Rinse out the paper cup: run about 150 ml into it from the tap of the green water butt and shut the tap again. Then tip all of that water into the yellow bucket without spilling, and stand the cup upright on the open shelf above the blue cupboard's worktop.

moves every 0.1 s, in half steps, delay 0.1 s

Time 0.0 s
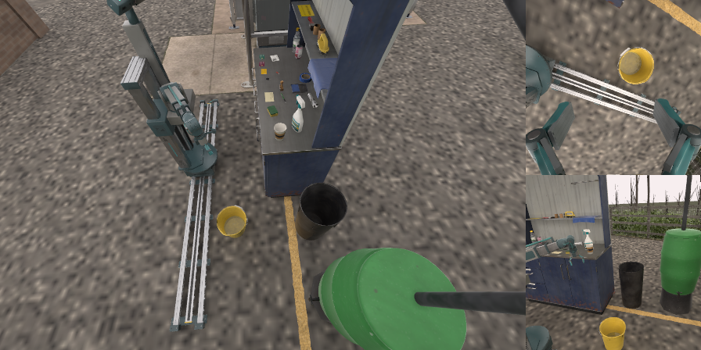C560 R401770460515599496551489415096e379719483

hold
R511496507496492499500
R525490521490480501500
R550482541479462500500
R573476559471444501500
R592470574465432500500
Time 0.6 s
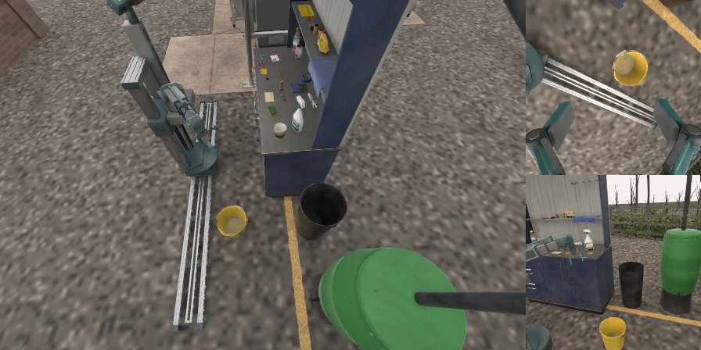C560 R406768464516598491562483424096e382718487

R601466582461426502500
R606464585459422502500
R608466584458420500500
R609468583458420500500
R611468581460422500500
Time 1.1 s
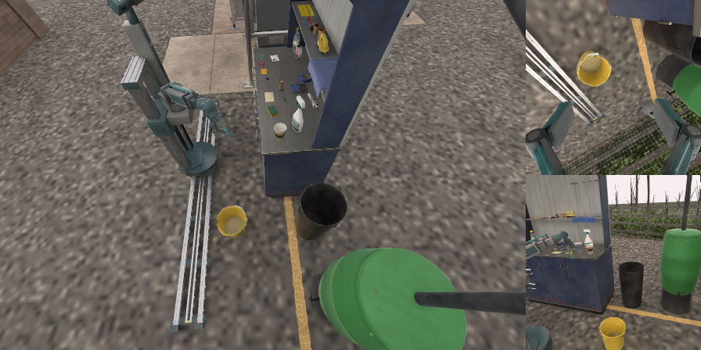C560 R428761482525593474592469477096e395715511

R613470580460422500500
R617472579460422500500
R618476579458420500500
R620478576458420500500
R621482574458420500500
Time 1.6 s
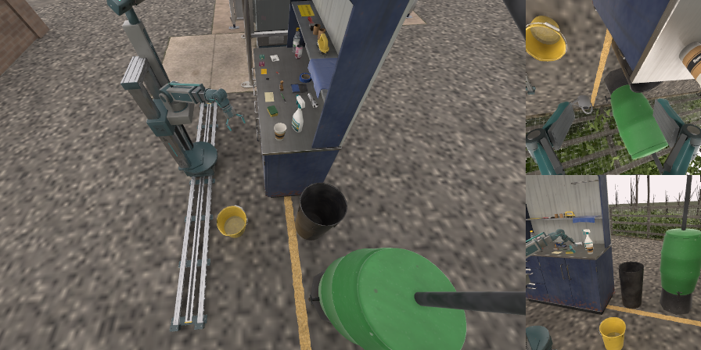C560 R453754500543584466586473542096e407714530

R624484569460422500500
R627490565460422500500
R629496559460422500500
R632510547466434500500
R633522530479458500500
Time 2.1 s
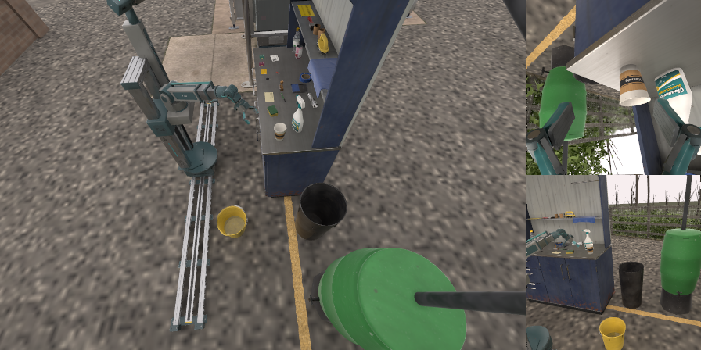C560 R481752514561574473547494588096e422716539

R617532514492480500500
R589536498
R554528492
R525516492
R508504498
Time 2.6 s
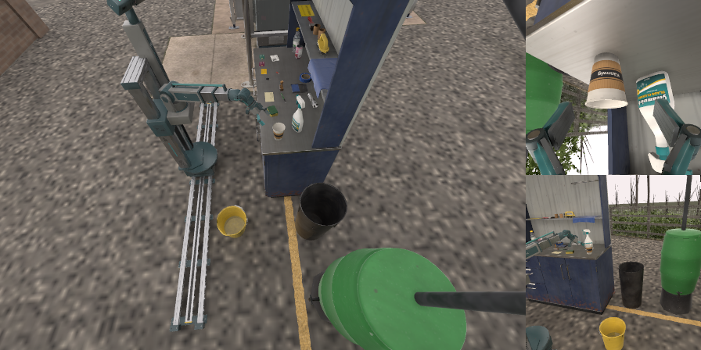C560 R501758516564573476534500594096e441721539

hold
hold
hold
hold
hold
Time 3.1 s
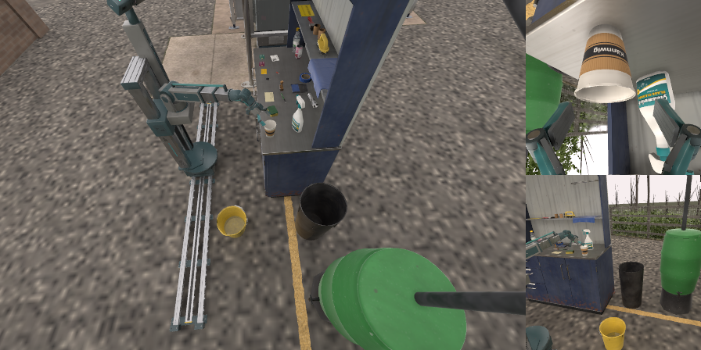C560 R502758516565573477534500594096e442722538

R499504498
R492520496
R487540493
R490556488
R502560485
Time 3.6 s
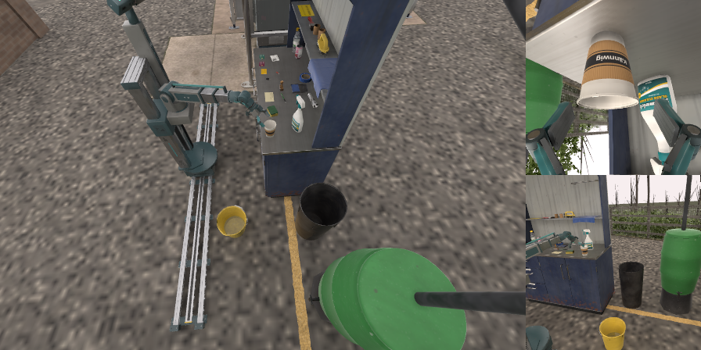C560 R500762516564573477534500594096e441724538

R519554481
R534544481
R541536483
R540528486
R527518492
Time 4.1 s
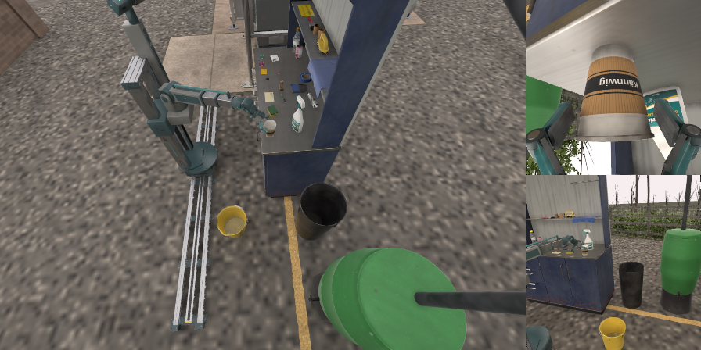C560 R506773512565573477534500594096e445733535

hold
R502502499
hold
hold
R500500500500500500477
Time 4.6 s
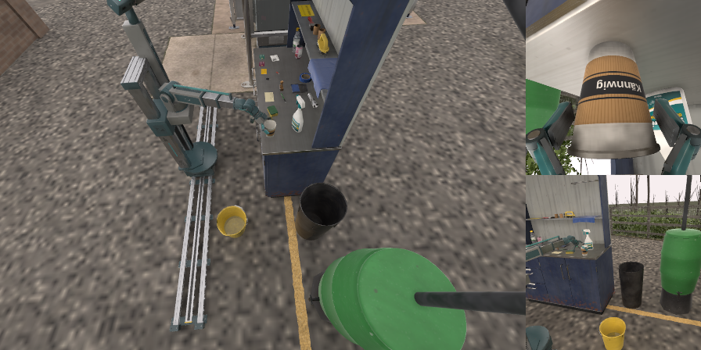C560 R508774511565573477534500594096e448735533

hold
hold
hold
hold
hold
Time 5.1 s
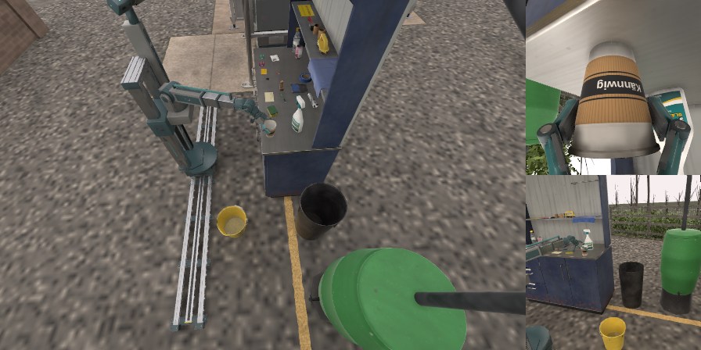C560 R508774511565573477534500594082e448735533

hold
hold
R500498500
R496476501
R490448503
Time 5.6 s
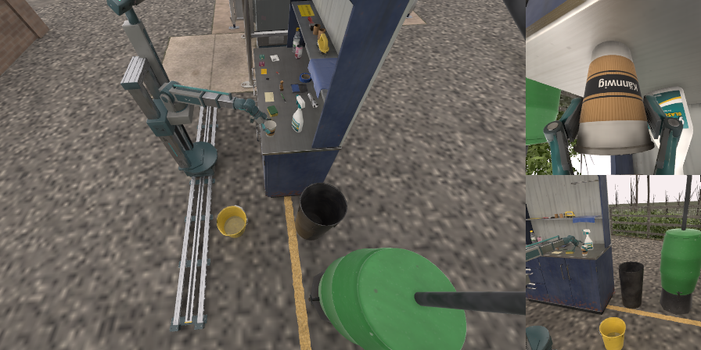C560 R508774511565573477534500594074e448735533

R489424504500492500500
R491414505500480500500
R499426503500462500500
R504442501499448498500
R508462500499450498500
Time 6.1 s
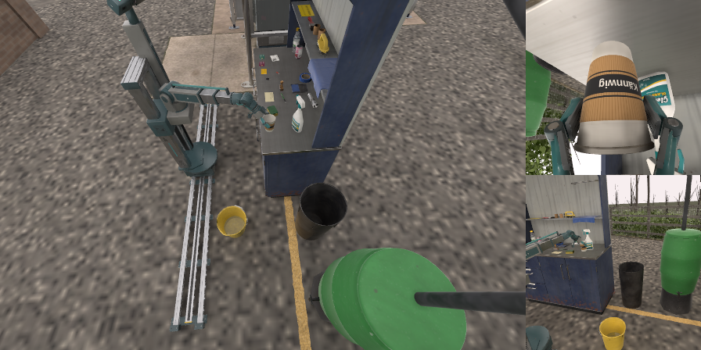C560 R506759512567573486521500598074e446723531

R510478499499460498500
R508488500500476500500
hold
hold
hold
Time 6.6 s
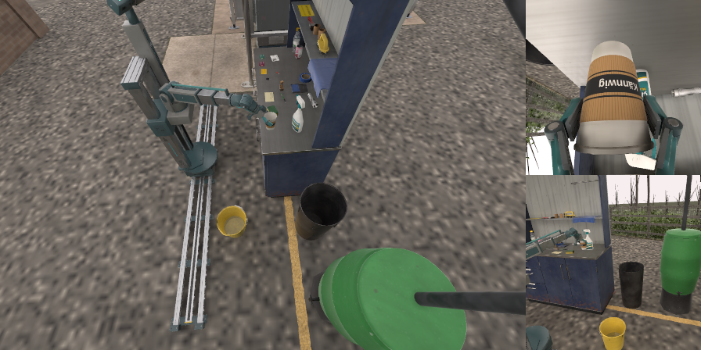C560 R508754512569573501498500600074e447718522

hold
B500498500
B500494500
B500489500
B500484500
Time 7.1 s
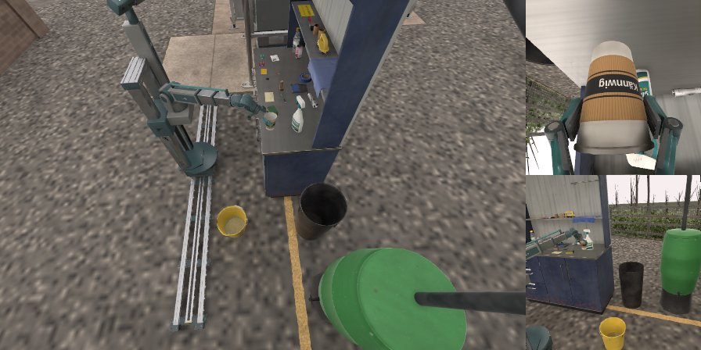C560 R508754511569573501498500600074e447718521

B500480500
B500476500
B500472500
B500467500
B499463500
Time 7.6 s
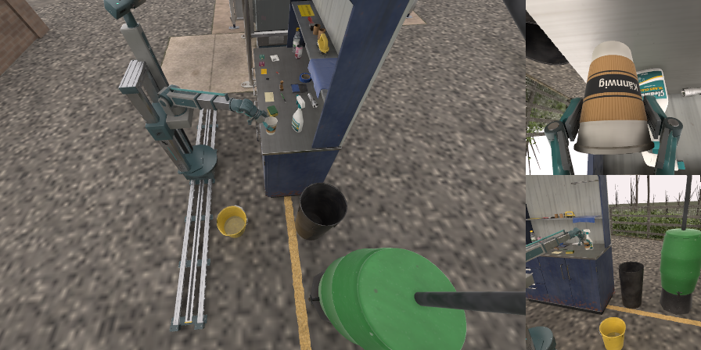C560 R509754499569573501498500600074e448718510

B499459500
B500455500
B500451500
B500448499
B500445499
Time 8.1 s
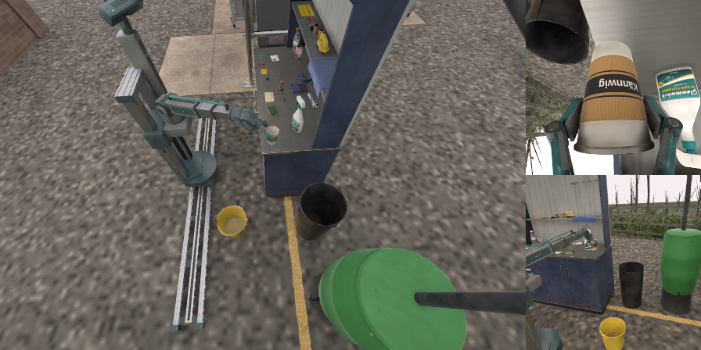C560 R511754476569573501498500600074e449718488

B499441500
B499438500
B500435500
B500433500
B500430500
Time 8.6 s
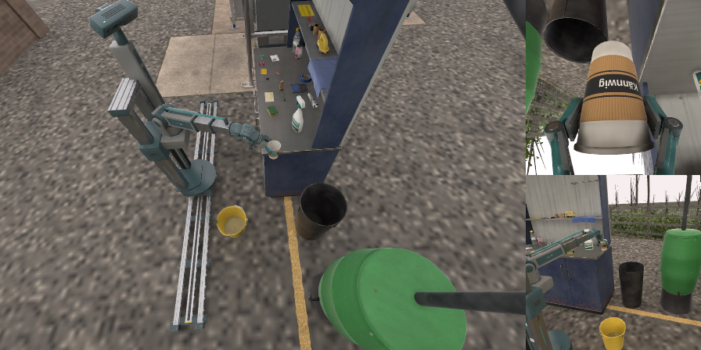C560 R513754444569573501498500600074e451718457

B500428500
B499427499
B499425499
B500423500
B500422500
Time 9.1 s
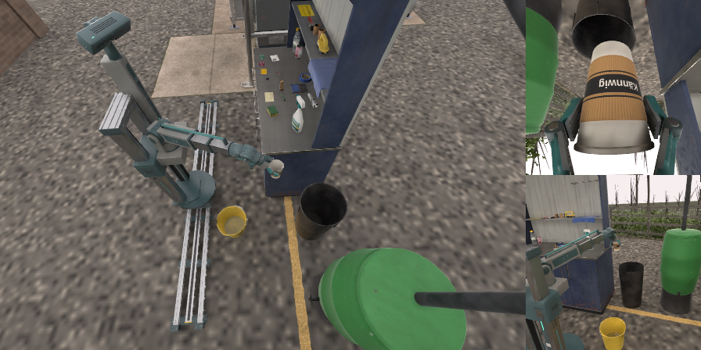C560 R515754406569572501498500600074e454718420

B500421500
B500421500
B500420500
B499420499
B499420499
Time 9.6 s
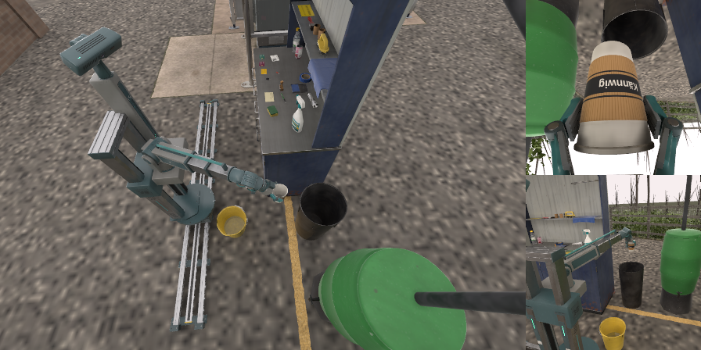C560 R519754365569573501498500600074e457718379

B500421500
B501422500
B500423500
B499424500
B500425500
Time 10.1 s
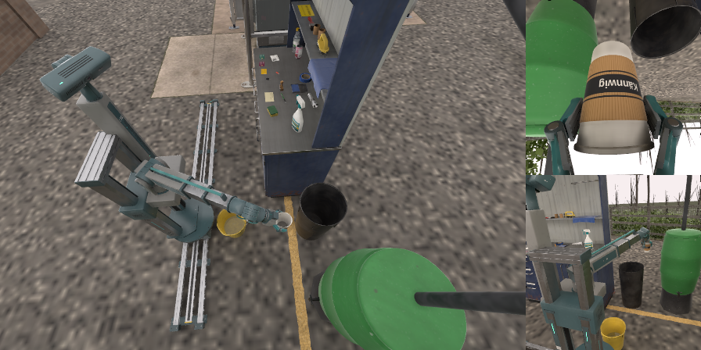C560 R522754324569573501498500600074e460718338

B500426500
B500428499
B500431499
B500434500
B500436500
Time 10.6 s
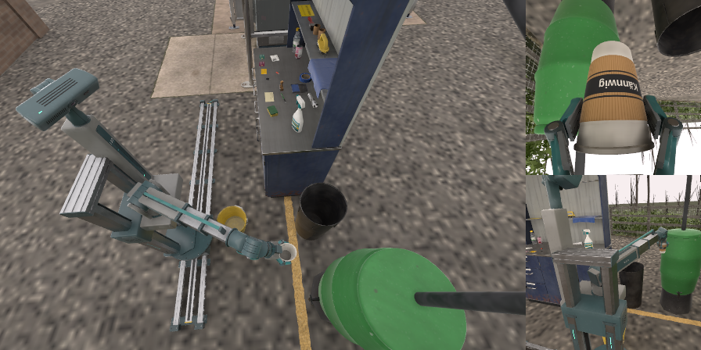C560 R524755287569573501499500600074e463718301

B500439500
B500442500
B500445500
B500448500
B500452500
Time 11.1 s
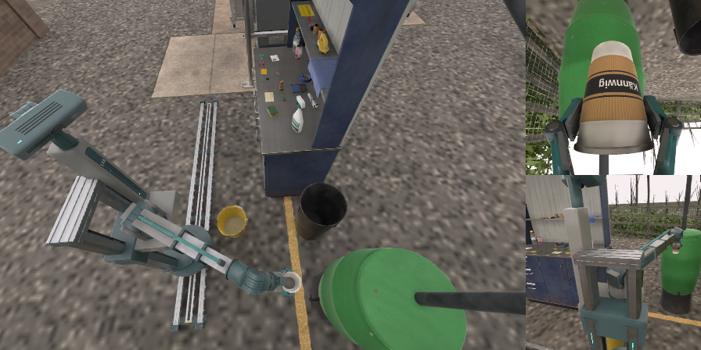C560 R527754257569573501499500600074e465718270

B500456500
B500460500
B500464500
B500468500
B500472499
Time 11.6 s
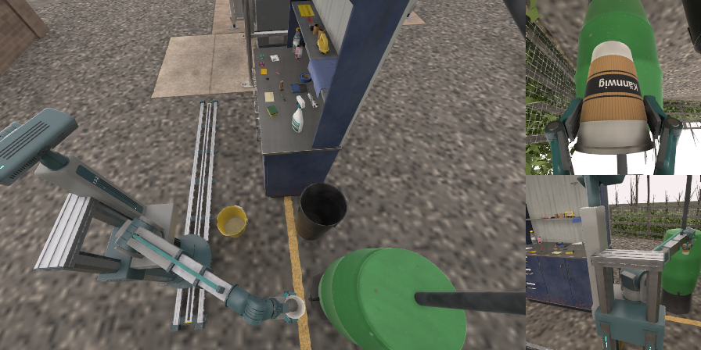C560 R528754235569573501499500600074e467718247

B500476499
B500481500
B500486500
B500490500
hold
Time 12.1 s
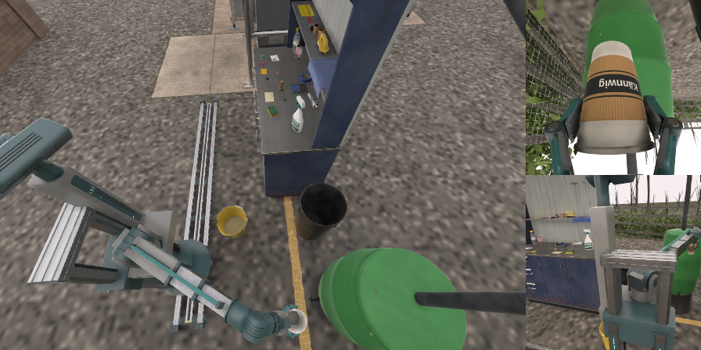C560 R529754225569573501499500600074e468718236

hold
hold
hold
hold
hold
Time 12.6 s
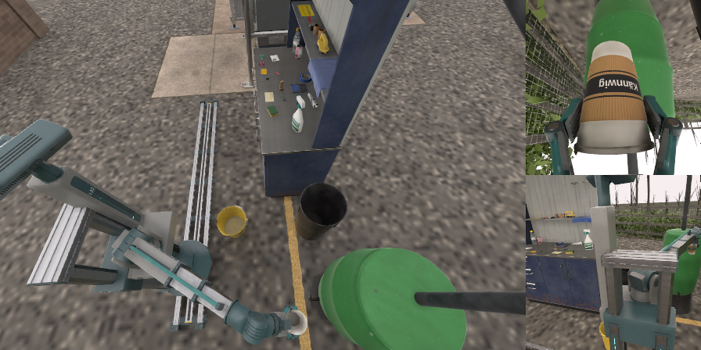C560 R529754224569573501499500600074e468718235

R500504500
R500514500e500514500
R500528500e500528500
R500540500e500540500
R500550500e500550500
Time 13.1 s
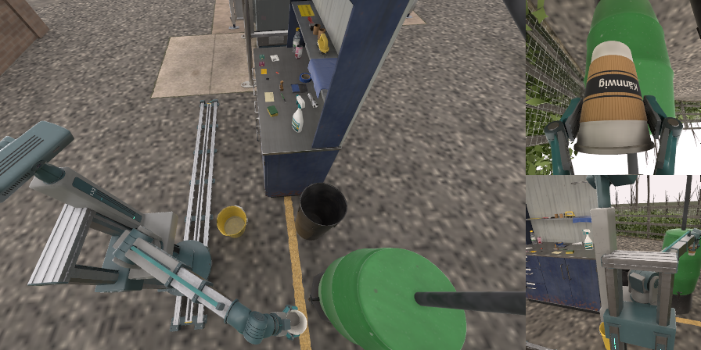C560 R529758224569573501499500600074e468720234

R500558500e500558500
R500564500e498562501
R500562500e498560501
R500560500e500560500
R500556500e500556500
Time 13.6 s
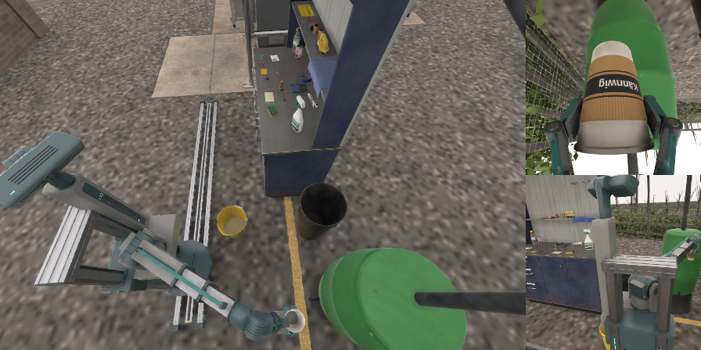C560 R529770224569573501499500600074e468733234

R500556500e500556500
R500554500e500554500
R500556500e498554501
R500554500e500554500
R500556500e498554501
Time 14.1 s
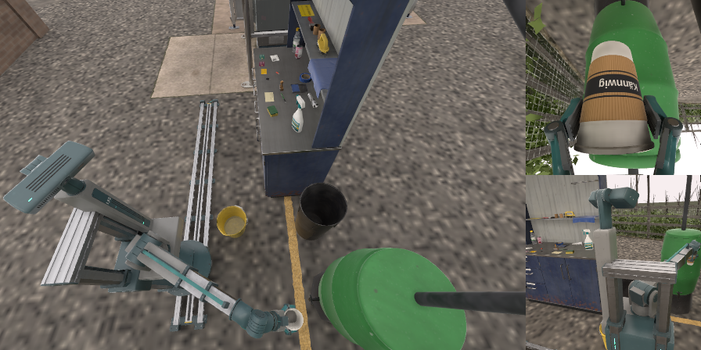C560 R529783224569572501499500600074e468745234

R500554500e500554500
R500554500e500554500
R500552500e500552500
R500554500e500554500
R500554500e500554500
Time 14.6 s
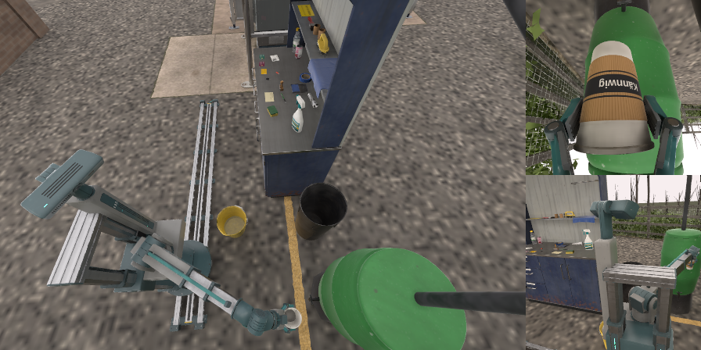C560 R529794224569572501499500600074e468757234

R500552500e500552500
R500550500e500550500
R500550500e500550500
R500550500e500550500
R500542500e500544500
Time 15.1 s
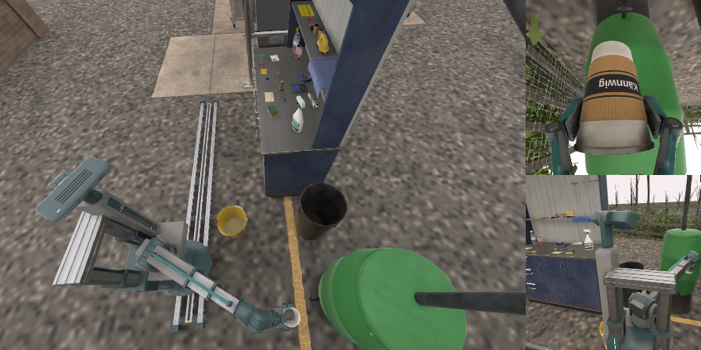C560 R529806224569572501499500600074e468768234

R500532500e499534498
R500518500
R500508500
hold
hold
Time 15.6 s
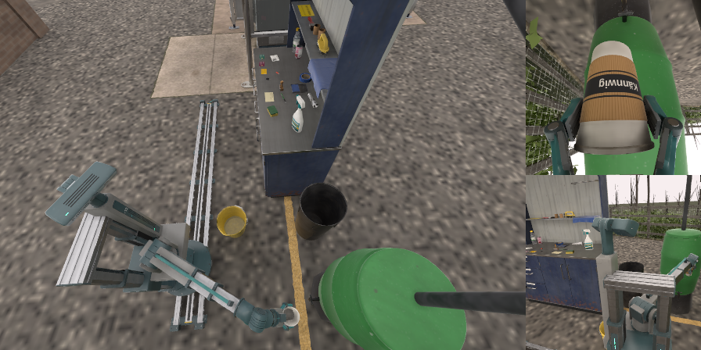C560 R529811224569573501499500600074e468775234

hold
hold
R490524501
R481554500
R467592502
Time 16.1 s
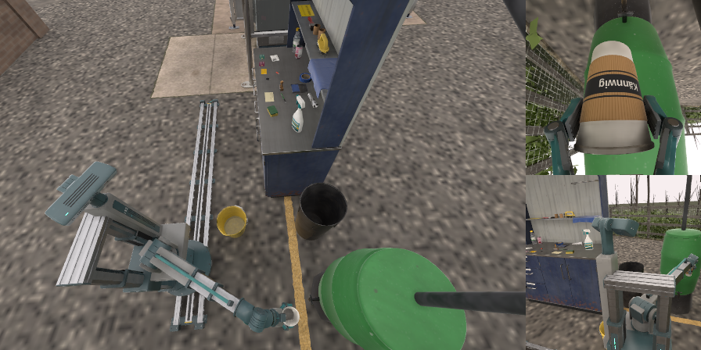C560 R528813224569572501499500600074e468776234

R459620502500498500500
R453640504
R453650504
R457654503
R461656504500498500500
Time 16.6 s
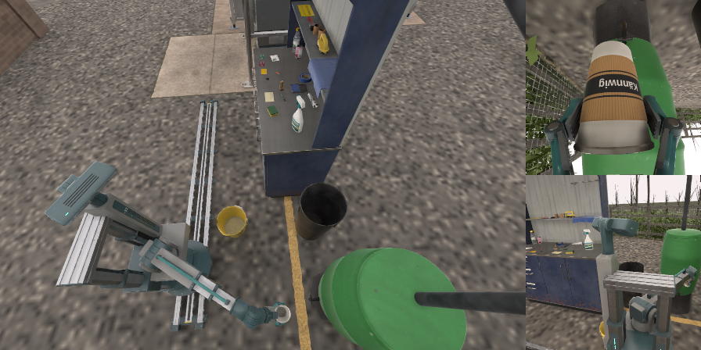C560 R520841225569572502498500600074e459797235

R463658503
R468658506
R473658506
R477658507501498502500
R481660508
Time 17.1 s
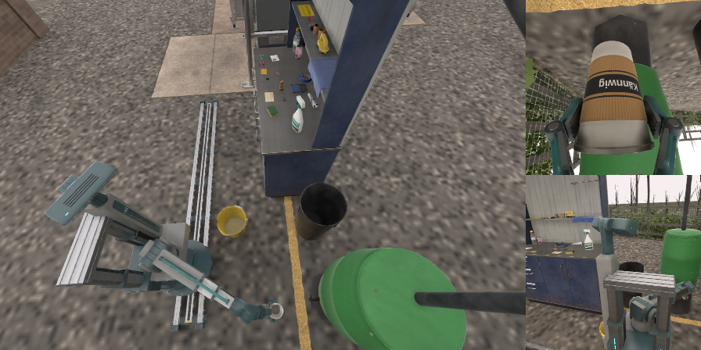C560 R513875226569572502497500600074e452826236

R484660509
R490662509
R494662508498498501500
R501660510
R507660510
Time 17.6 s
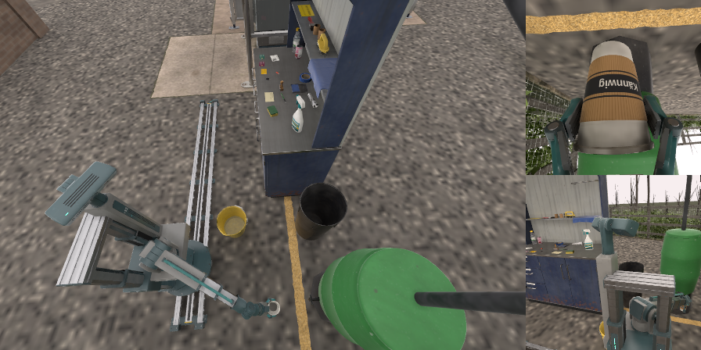C560 R510910227569572503496500600074e450856237

R521658514501498502500
R536656514
R560644517
R581630519
R611600522500498500500
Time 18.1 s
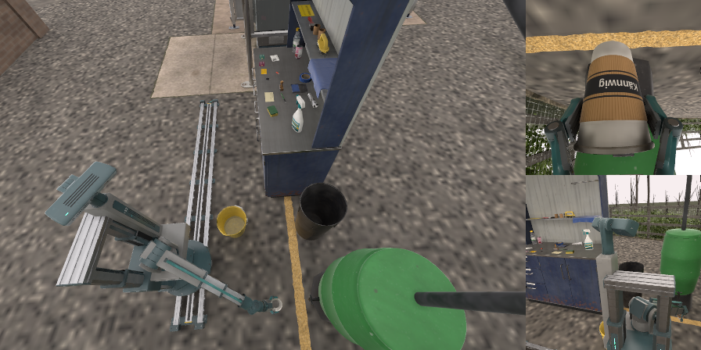C560 R518944230569572504495500600074e457887238

R633572524
R648550524
R651544522
R646556520500498500500
R639574516
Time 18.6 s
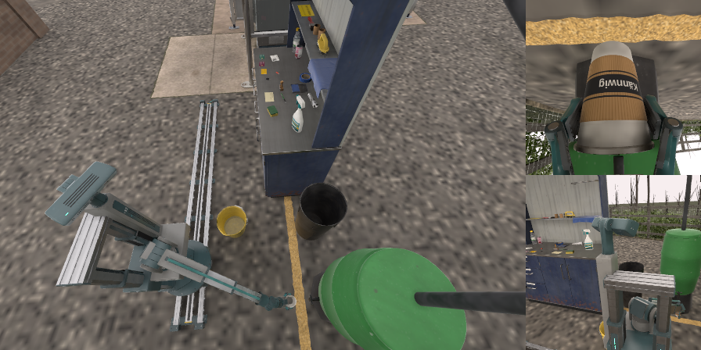C560 R547959236569572504494500600074e485903241

R621598513
R606616511
R586626509
R571626505
R549608504
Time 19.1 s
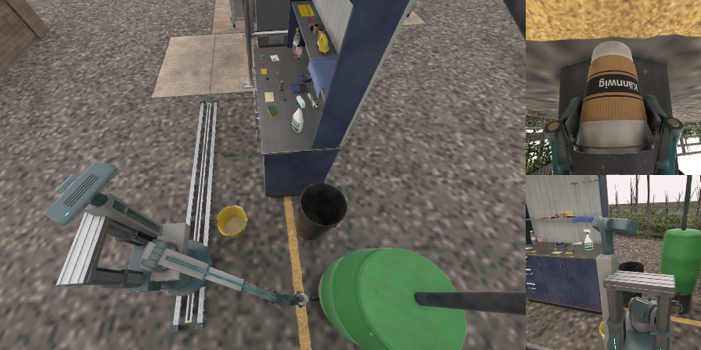C560 R572982238569572505493500600074e511924242

R532588503
R517564501
R508546500
R502528499
R500512500
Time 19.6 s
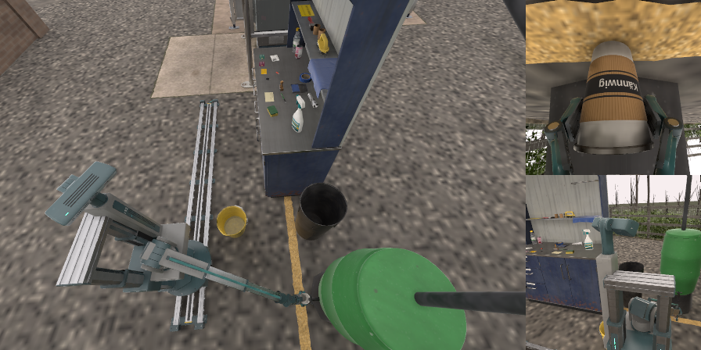C560 R578998239569572505493500600074e519942242

hold
hold
R500502500501500502522
hold
hold
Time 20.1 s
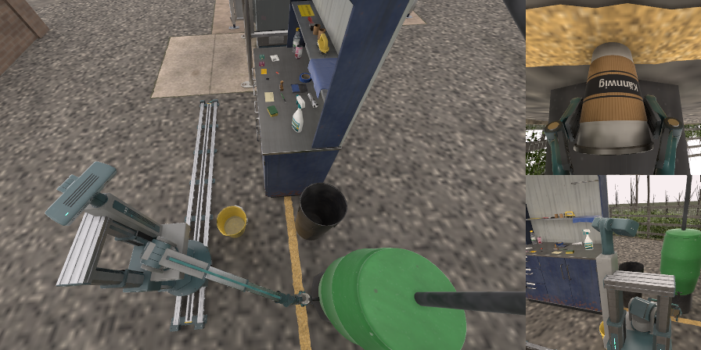C560 R578999239569573505493500600074e519943242

hold
hold
hold
R489492499
R468482499499500498500
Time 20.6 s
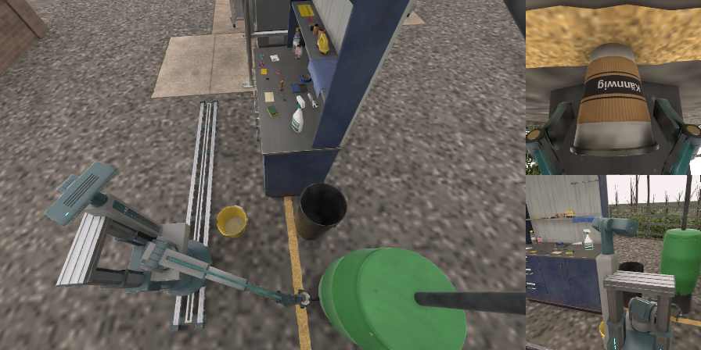C560 R577999239568573505493500600096e519943242

R441462497
R415444497
R400422495502504499500
R397404498509510501500
R406388500520522504500
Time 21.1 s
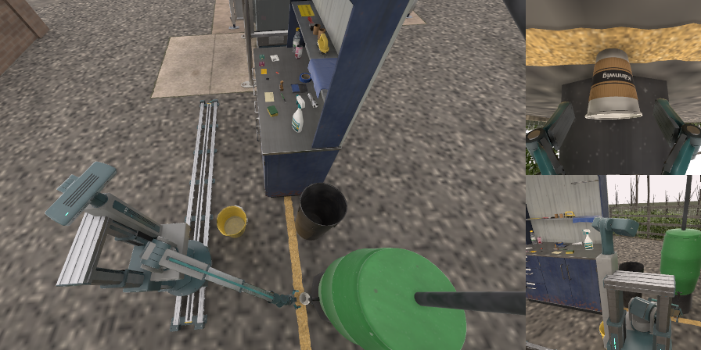C560 R562988238569572505494499600096e506935242

R421378503533538506500
R440370508544552507500
R455362512549560508500
R466360513551562509500
R474356512551562509500
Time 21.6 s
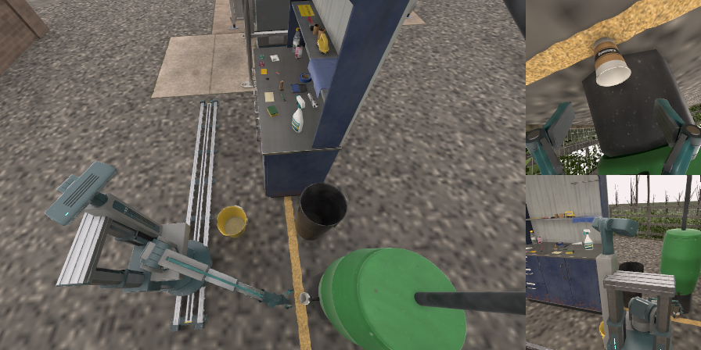C560 R547961239567574503526473593096e490908244

R485356513551560509500
R493356513551560509500
R507356510551562509500
R519358509551562509500
R530364508549560508500
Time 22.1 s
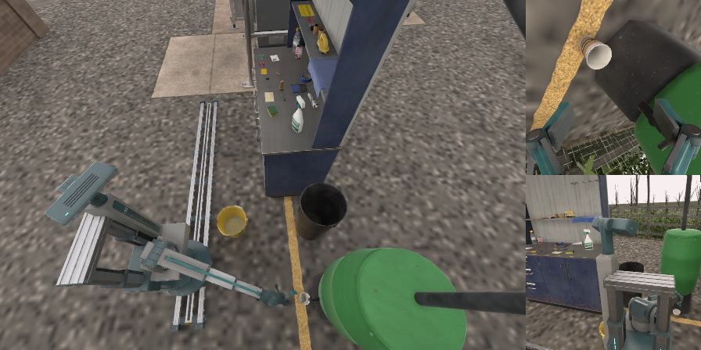C560 R545929242562579502564448556096e488877248

R538374507546556507500
R540394507540548507500
R535420506533538505500
R526448502522524504500
R513474500511512501500
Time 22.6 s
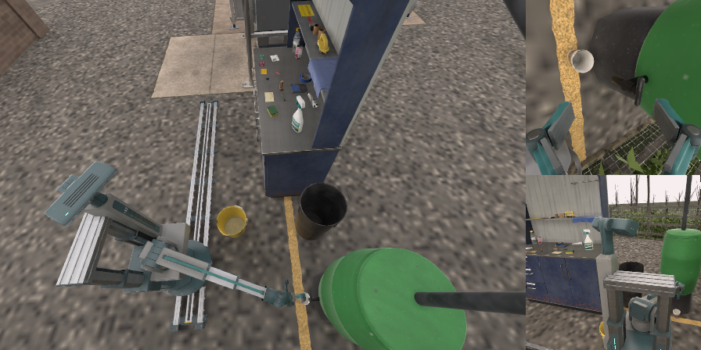C560 R553905243559581504580441511096e496853248

hold
hold
hold
R524508503500502500460
R550516506500504500460
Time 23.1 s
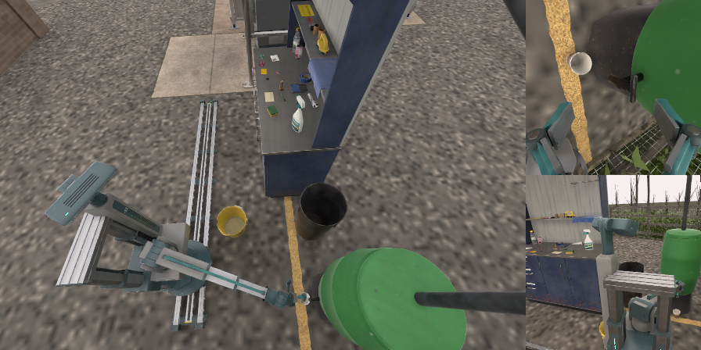C560 R554903243559581505581441507096e497850248

R576526508500504500460
R581534506500504500500
R577540505500502500460
R569546506500502500465
R554546506
